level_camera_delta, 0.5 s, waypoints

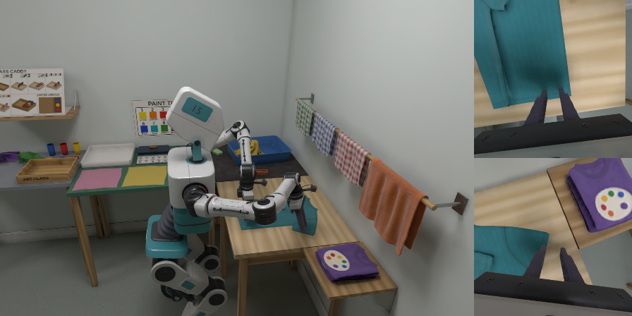R 342 971 1254, 29 95 -11, -32 -1 -95, 37. L 68 977 1341, 1 100 1, 16 1 -99, 30. Base. Camera 1024, 1 44 90, 100 -2 0

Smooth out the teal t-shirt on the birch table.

R521530536500506496500 L495527467499498502500 B500500500
